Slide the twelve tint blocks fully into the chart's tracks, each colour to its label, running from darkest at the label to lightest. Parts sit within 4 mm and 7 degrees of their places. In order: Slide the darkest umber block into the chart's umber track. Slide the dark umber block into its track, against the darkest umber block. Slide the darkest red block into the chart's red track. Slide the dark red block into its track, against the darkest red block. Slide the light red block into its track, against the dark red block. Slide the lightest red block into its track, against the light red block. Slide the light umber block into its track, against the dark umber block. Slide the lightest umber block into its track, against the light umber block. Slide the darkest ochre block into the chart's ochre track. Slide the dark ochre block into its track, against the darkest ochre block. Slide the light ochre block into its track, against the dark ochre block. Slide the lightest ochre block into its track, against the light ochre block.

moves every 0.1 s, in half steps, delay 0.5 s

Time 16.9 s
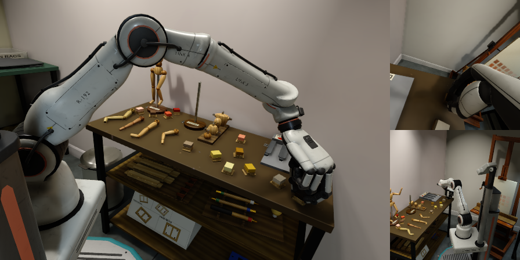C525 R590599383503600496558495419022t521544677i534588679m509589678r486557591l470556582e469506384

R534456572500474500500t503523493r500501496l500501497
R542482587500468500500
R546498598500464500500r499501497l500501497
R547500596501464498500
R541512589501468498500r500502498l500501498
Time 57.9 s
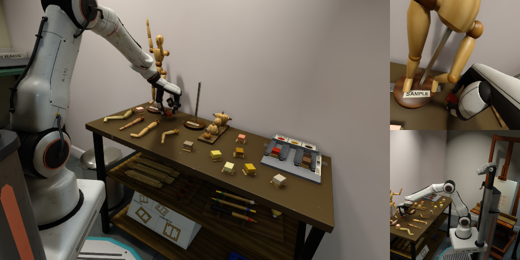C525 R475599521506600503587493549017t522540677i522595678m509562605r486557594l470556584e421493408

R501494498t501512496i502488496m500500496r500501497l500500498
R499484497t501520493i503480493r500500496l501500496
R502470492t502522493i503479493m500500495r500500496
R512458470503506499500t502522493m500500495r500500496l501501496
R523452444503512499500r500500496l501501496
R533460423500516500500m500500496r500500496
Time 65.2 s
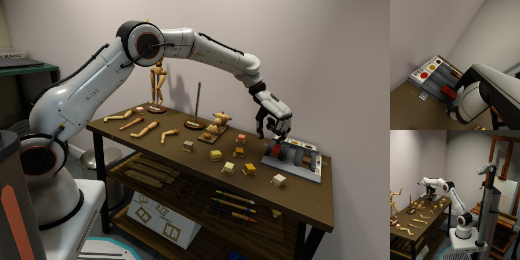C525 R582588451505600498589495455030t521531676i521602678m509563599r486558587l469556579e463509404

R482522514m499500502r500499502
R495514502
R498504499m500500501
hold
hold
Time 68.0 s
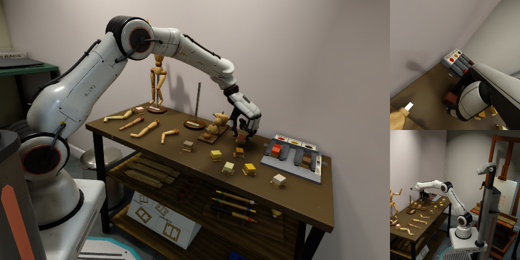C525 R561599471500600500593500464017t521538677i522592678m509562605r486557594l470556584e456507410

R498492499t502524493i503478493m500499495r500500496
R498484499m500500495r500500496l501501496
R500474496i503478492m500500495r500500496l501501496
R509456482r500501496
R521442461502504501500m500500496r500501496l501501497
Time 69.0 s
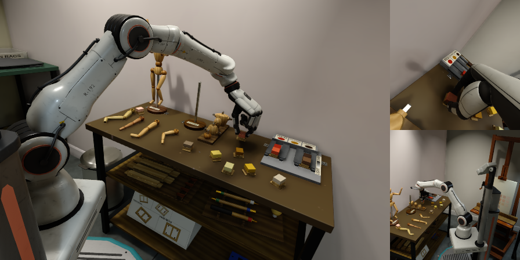C525 R562594470500600500593500464009t521543677i522586678m509562597r486557586l470557578e455506409

R545502415498508499500m500501497r499502499l500501499
R540516426
R532528442
R517530468i504479493m500501500r500502499
R505522489
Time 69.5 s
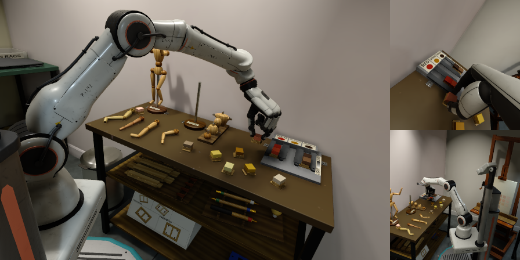C525 R574588450499600501589501455009t521543677i522586678m509562592r486558581l469558574e459504401

R498512499
R497504501
hold
hold
R498498499
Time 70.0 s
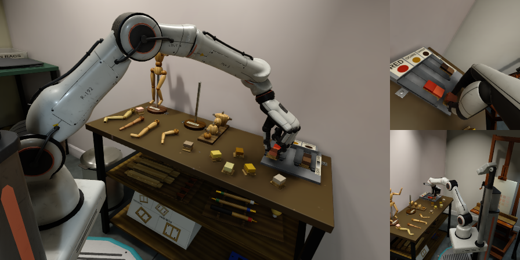C525 R583593432499600500588501452010t521543677i522586678m509563589r486560580l469559573e463505396

hold
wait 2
R500504500501502498500t503523493
R504508502500504500500
R508510511500504500500
R513508520
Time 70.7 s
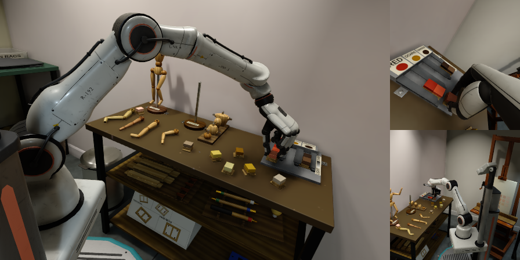C525 R583595432499600500588500452010t521543676i523586678m509564589r486561580l469559572e463505396

R514504527500502500500
R515504529
R515504529
R514504527
R510504520t504523493
R505504513
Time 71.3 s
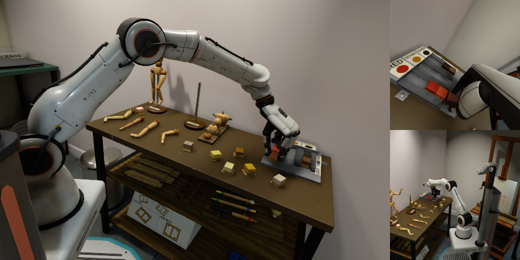C525 R586596434500600500587500450010t521543676i523586678m509564589r486561580l469559572e466508398

R502504505
hold
hold
hold
R498502499t502512497i501489497
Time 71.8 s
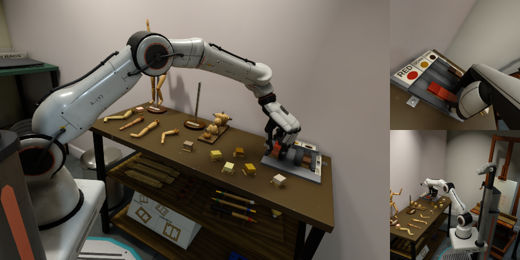C525 R589596442500600500586500449010t521543676i523586678m509564589r486561580l469559572e470515403

Rt500501500i500499500
Rt500499500i500501500
R499500497t500498500i500501500
Rt500498500i500502500
R496494498t500498500i500502500
R494484499t500492500i499510500m500497504r500497504l501498503
R487470500t500489500i499513500m500499505r500495505l501497505
R458464504501500498500t501492500m500499511r500498508l501497508
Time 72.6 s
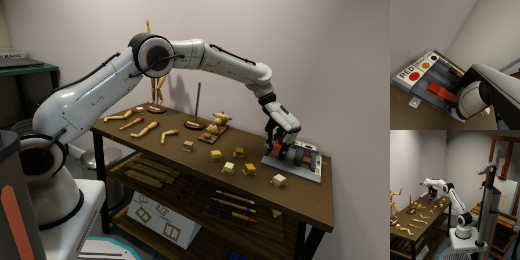C525 R590597443500600500586500449012t521542677i523588679m509564589r486561580l469559572e471516403

R428468507502498496500t500497500m500499510r500499505
R404476511503498495500m500500509r500500504l500500504
R394484513504500497500m500500503r500500503l500500502
R391492514504500497500i499500499m499500503r500500503l500500503
R393496515r500500503
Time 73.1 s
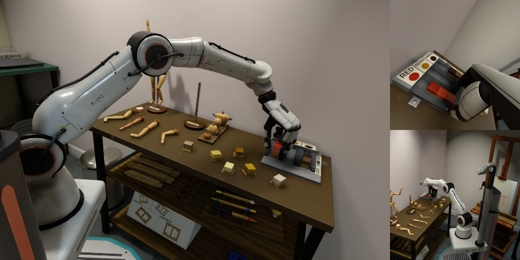C525 R589594442500600500586500449024t521534677i522597679m509562592r486558583l469557575e469514402

R392498517503500499500r500500503l501500502
R391498518503500499500r500500503
R396498518503500499500
R392498521503500499500
R394500522501500498500
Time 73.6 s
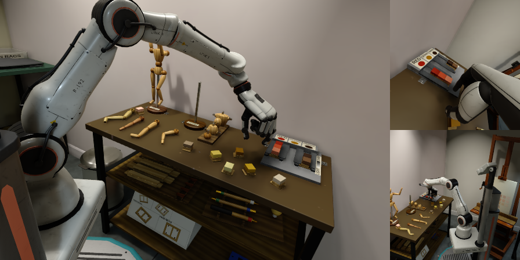C525 R565588446505600503587498450030t521531677i522602678m509562603r486557590l469556582e450497397

R393502524501500498500
R396502527503500499500
R394502531503502499500
R396504532
R399506534502500501500
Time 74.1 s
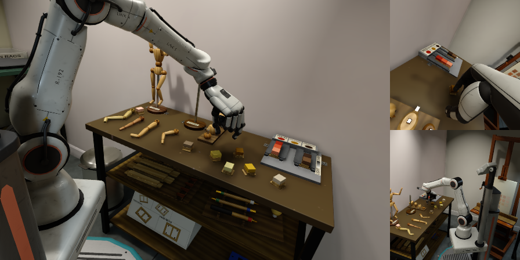C525 R536588452509599506587496450029t521531677i521602678m508561605r486557594l470556584e433488390

R399504538502500501500
R399502543502502501500
R402504546
R407504550499504502500
R406502557
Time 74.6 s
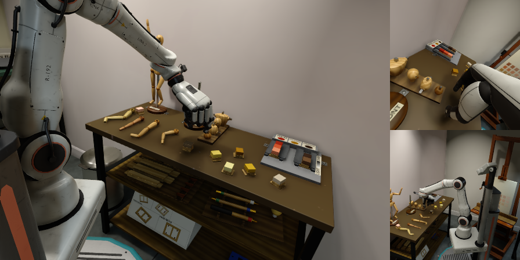C525 R508589460513599508586493449029t521531677i521602678m508561605r486557594l470556584e422485386

R410502561498504504500
R415500566497506505500
R416500573497506505500
R421500577497506505500
R426500580498508508500
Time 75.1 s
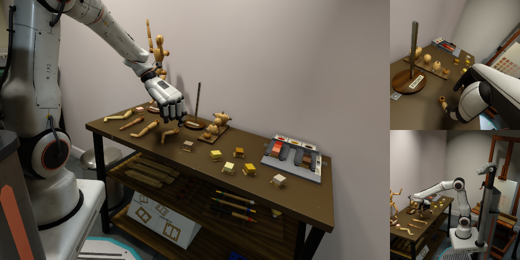C525 R482590471515598509584492447029t521531677i521602678m508561605r486557594l470556584e417485389

R430500584497508510500
R434500586497508510500
R439502588497510510500
R447502587497510510500
R460504583498510513500
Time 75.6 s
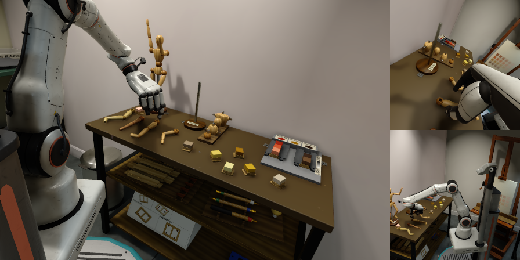C525 R459590489515599506581491443029t521531677i521602678m508561605r486557594l470556584e413491405

R473506574500510513500
R483510558501508512500
R491514538501506507500
R498510519502502505500
R500504509
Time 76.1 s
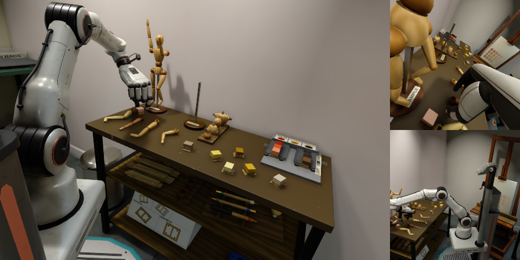C525 R442590512508600501576494435029t521531677i521602678m508561605r486557594l470556584e409506428

hold
R500500500
hold
hold
hold
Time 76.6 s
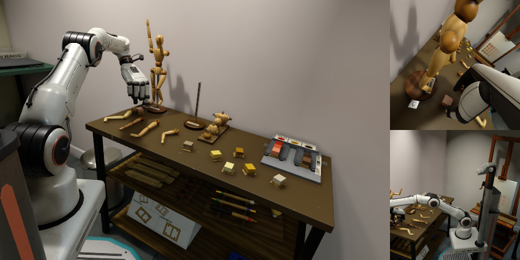C525 R437593525501600499571499430029t521531677i521602678m508561605r486557594l470556584e410523442

hold
hold
R503500499
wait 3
R501506498500502500500t500504500i500498500
R500514500t500506500i500496500
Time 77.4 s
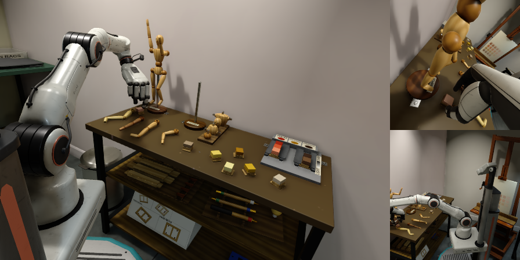C525 R437593526500600500572500430029t521531677i521602678m508561605r486557594l470556584e410523442

R502522501
R500524500t500505500i500496500
R501516498t500504500i500496500m500501501
R501506498t500504500i500496500
R501502498t500504500i500496500
R501500498t500505500i499496500
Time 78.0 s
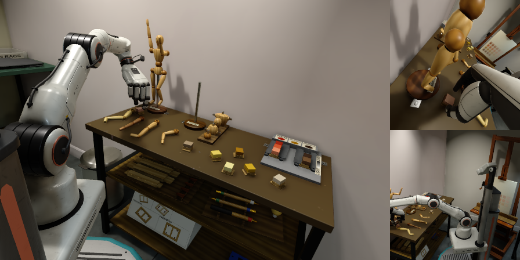C525 R437595526500600500571500430026t521534677i522601678m508561605r486557594l470556584e410524443

Rt500504500i499496500
Rt500504500i500495500
Rt500504500i500495500
Rt500505500i501495500
R501496498t500504499i500495499r500500499
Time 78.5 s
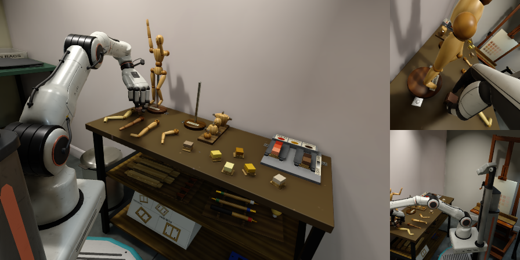C525 R438599526500600500571500430017t521541677i522596678m509562605r486557594l470556584e410525443

R501484498t501512496i502487496m500500496r500500496l500500497
R502470492500498500500t502520493i503479493
R507460468500494496500t502522493i503479493m500500495r500500496l501501496
R515458441500490491500t502523492i503479493m500500495r500500496l501501496
R526470424503490490500r500500496
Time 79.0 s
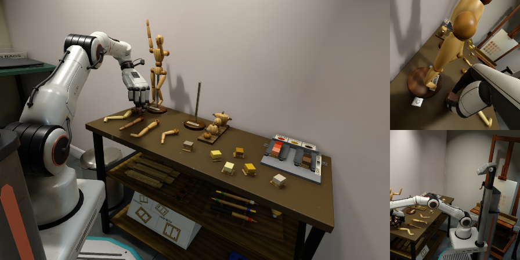C525 R438599526500600500571500430010t522545677i522592679m509562606r486557594l470556584e410524443

R536484411503488490500t502522493m500500496r500501496l500501497
R548494410501490489500m500500496r500501496l500501497
R557494410501490489500
R562496412501492494500m500500496r499501496l500501497
R569498413501492494500m500500496l500501497
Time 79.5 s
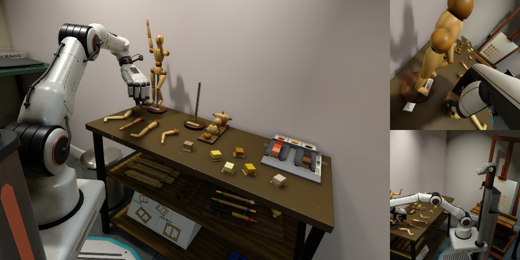C525 R439592520503600500574498433008t522547676i522590678m509562600r486557589l470557580e410514436

R572498419501492494500
R576498421500494496500m500501497r500502498l500501498
R578498426501494498500
R582500431501496498500
R588498434499496497500m500501499r499502499
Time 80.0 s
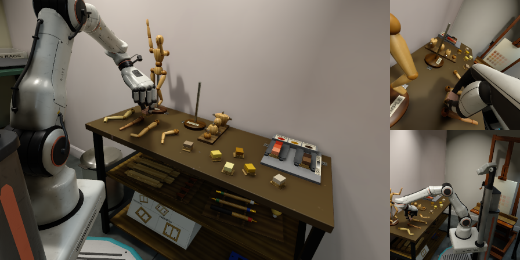C525 R453589497511599504580494441008t522547676i522590678m509562594r486558583l470558575e412494412

R590496439499496497500
R594496443
R597496447498498499500
R600496450
R600494453498498499500
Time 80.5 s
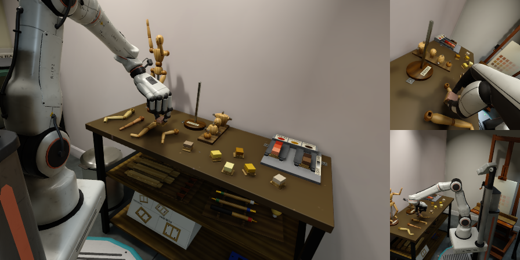C525 R473590476512599507584494446008t522547676i522590678m509563590r486560580l469560572e416486393

R601494457497498501500
R601496460497500501500
R605498462497500501500
R604496464497500501500
R605496466497500501500
